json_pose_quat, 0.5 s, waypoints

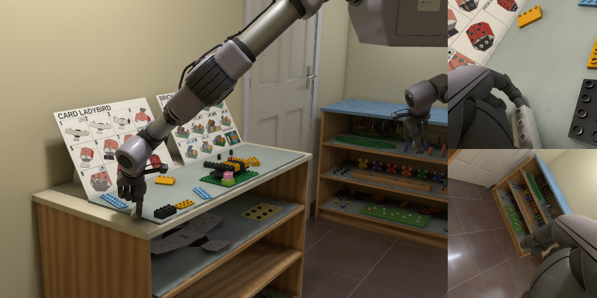R 377 -259 972, 3 -32 -95, 96 -24 11, 96, tips 15 -12 123, 26 105 124, 5 106 125, -16 106 122, -40 102 103. L 290 646 825, 0 0 -100, -100 -7 0, 39, tips 15 -9 118, 24 -84 119, 5 -43 74, -11 -40 66, -27 -38 59. Base. Camera -1076 646 1361, 95 -17 -25, -17 -98 1
{"right": {"position": [0.377, -0.259, 0.972], "rotation": [0.135, 0.783, 0.601, -0.087], "gripper": 0.096, "thumb": [0.015, -0.012, 0.123], "index": [0.026, 0.105, 0.124], "middle": [0.005, 0.106, 0.125], "ring": [-0.016, 0.106, 0.122], "little": [-0.040, 0.102, 0.103]}, "left": {"position": [0.290, 0.646, 0.825], "rotation": [0.002, 0.731, -0.682, 0.001], "gripper": 0.039, "thumb": [0.015, -0.009, 0.118], "index": [0.024, -0.084, 0.119], "middle": [0.005, -0.043, 0.074], "ring": [-0.011, -0.040, 0.066], "little": [-0.027, -0.038, 0.059]}, "base": [0.000, 0.000, 0.000]}

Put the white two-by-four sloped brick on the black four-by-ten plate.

{"left": {"position": [0.320, 0.614, 0.872], "rotation": [0.002, 0.763, -0.646, 0.000], "gripper": 0.023, "thumb": [0.016, -0.019, 0.117], "index": [0.023, -0.073, 0.118], "middle": [0.005, -0.043, 0.068], "ring": [-0.011, -0.040, 0.060], "little": [-0.027, -0.038, 0.055]}}
